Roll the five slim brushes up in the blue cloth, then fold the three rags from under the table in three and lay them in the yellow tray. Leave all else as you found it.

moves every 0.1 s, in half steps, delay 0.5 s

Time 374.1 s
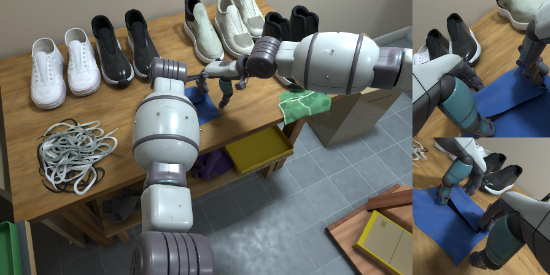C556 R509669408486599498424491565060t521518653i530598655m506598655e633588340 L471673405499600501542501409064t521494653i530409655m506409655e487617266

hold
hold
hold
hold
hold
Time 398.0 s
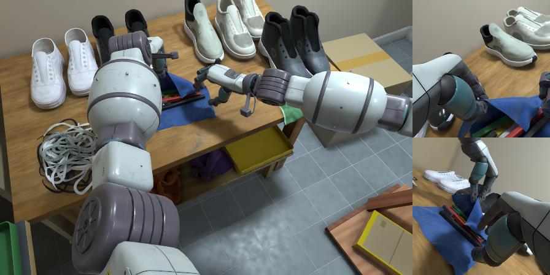C556 R504664406459588524436453561040t521528653i530588655m506588654e643610325 L467655422513598515508514401000t521454652i529438654m507439652e473595276

hold
hold
hold
R489500493498506499500t500503500i500497500m500497500
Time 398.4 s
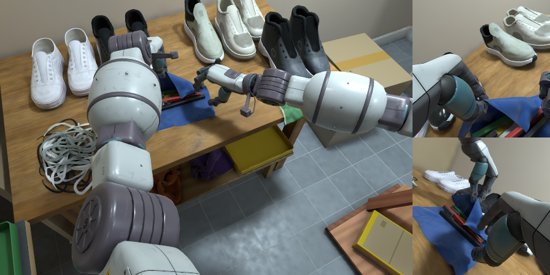C556 R504664406459588524436453561040t521528653i530588655m506588654e643610325 L467655422513598515508514401000t521454652i529438654m507439652e473595276

R481500487495512497500t500505500i500495500m500495500 L498500501499502498500
R470500478493518496500m500495500e466534477 L498502501498504499500
R465498475490524495500t500504500i500495500m500495500e457536475 L497500503498504499500
R460498472490526495500t500504500i500496500 L499500502498504499500
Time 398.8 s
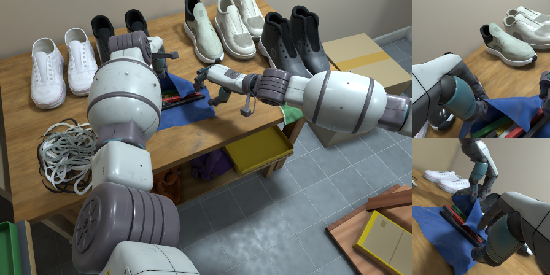C556 R504664406459588524436453561040t521528653i530588655m506588654e643610325 L467655422513598515508514401000t521454652i529438654m507439652e473595276

R462498472490526495500t500503499i500498499m500499499 L497500503498504499500
R463500474488524493500t499500500i500499500m500499500 L497500503498504499500
R462502478487522491500t499500500 L498500501498504499500
R461506482485522492500t500505499i500496500m500498500 L498500501498504499500
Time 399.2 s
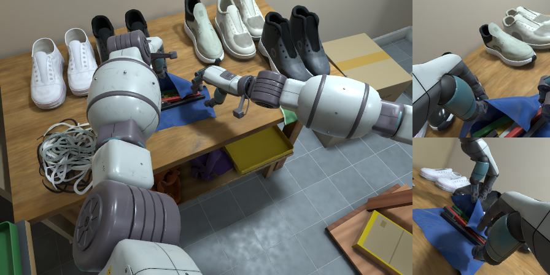C556 R499664403463590524441457569031t521532653i530584655m506583654e636616321 L467655422514598513506513401000t521454652i529438654m507439652e474594277

R460508485485522492500t500501500i500499500m499500500 L497500503498504499500
R460508485483520491500t501502500i500499500m500499500 L497500503498504499500
R462512486483518491500t500498501i500502500m500501500 L499502502498504499500
R470520490488514493500 L496502501496504499500
